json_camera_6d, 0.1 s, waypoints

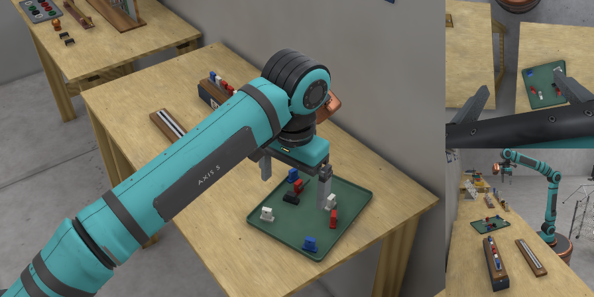R 127 70 878, 8 76 64, -75 -38 54, 110. Base. Camera 1827, -8 -76 -64
{"arm": {"position": [0.127, 0.070, 0.878], "rotation": [-0.661, 0.524, -0.538, -0.746, -0.383, 0.544], "gripper": 0.110}, "base": [0.000, 0.000, 0.000]}

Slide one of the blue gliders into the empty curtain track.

{"arm": {"position": [0.127, 0.070, 0.877], "rotation": [-0.661, 0.525, -0.537, -0.746, -0.382, 0.545], "gripper": 0.110}, "base": [0.011, 0.024, 0.000]}
